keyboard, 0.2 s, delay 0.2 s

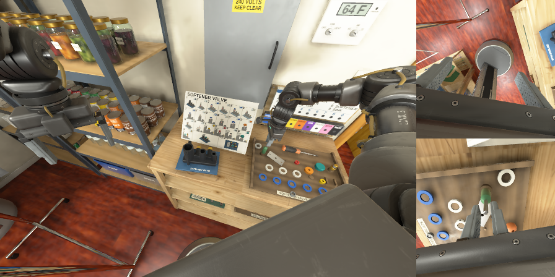R 324 569 484, 0 100 0, 14 0 99, 18. L -316 279 216, -7 99 -13, 82 13 56, 110. Head -20 48. Camera 1524, 0 74 67, 100 0 0

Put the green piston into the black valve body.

R> x18
